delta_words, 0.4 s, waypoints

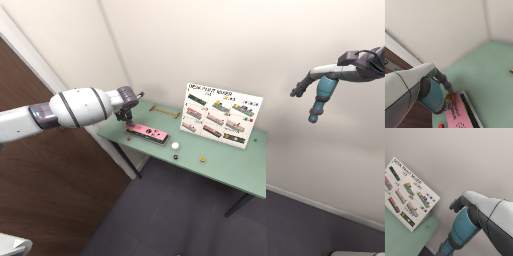R 393 276 367, 0 100 0, 16 0 99, 119, tips 21 -14 152, 30 130 154, 6 130 155. L -409 578 576, 1 100 -2, 93 -1 -36, 3, tips 14 -42 153, 32 -75 155, 9 -56 87. Base. Head 9 48. Camera 645, 0 74 67, 100 0 0

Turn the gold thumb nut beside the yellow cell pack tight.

R right 0 L left 1 down 1 close 3t492497499i507504499m500500499 B500500500 E500500
